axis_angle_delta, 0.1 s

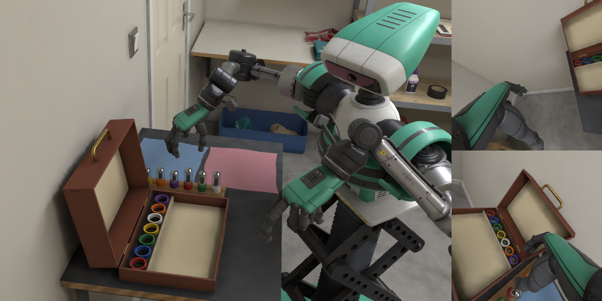R 486 -196 218, 0 0 -100, 100 2 0, 60, tips 15 8 124, 24 82 126, 6 85 125, -10 40 66, -21 39 60. L 457 303 340, 0 0 -100, -100 0 0, 96, tips 15 12 123, 23 -106 124, 6 -106 125, -10 -40 66, -21 -39 59. Base. Camera 890 860 931, -38 -76 -53, -91 41 6

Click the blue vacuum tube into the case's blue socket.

right position: 0.0 -4.4 -3.1; rotation: -0.29 0.49 0.82 0.9; gripper: 4.1; thumb: 0.0 1.2 0.0; index: 0.0 -0.7 0.0; middle: 0.0 -1.1 0.0; ring: 0.0 0.0 0.0; little: 0.0 0.0 0.0
left position: 0.0 0.0 0.0; rotation: 0.79 -0.62 -0.03 0.1; thumb: 0.0 0.0 0.0; index: -0.1 0.0 0.0; middle: 0.0 0.0 0.0; ring: 0.0 0.0 0.0; little: 0.0 0.0 0.0
base: 0.0 0.0 0.0
